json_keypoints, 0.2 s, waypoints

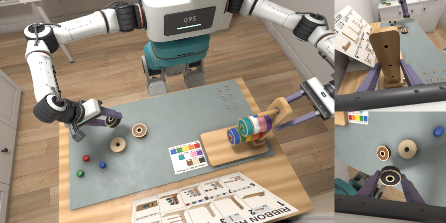R 395 -379 119, -21 44 -87, 0 -89 -45, 63. L 578 175 196, 0 -82 -57, -100 0 0, 60. Base. Camera 779 -252 799, -47 12 -88, 25 97 -1
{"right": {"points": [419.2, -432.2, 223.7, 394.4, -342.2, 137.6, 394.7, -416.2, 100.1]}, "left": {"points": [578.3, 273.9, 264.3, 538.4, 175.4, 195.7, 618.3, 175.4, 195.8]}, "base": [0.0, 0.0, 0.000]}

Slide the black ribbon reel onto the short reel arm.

{"right": {"points": [442.6, -387.8, 238.0, 413.8, -294.0, 159.9, 429.2, -352.0, 118.6]}, "left": {"points": [578.2, 274.0, 264.2, 543.5, 175.4, 195.7, 613.3, 175.5, 195.9]}}
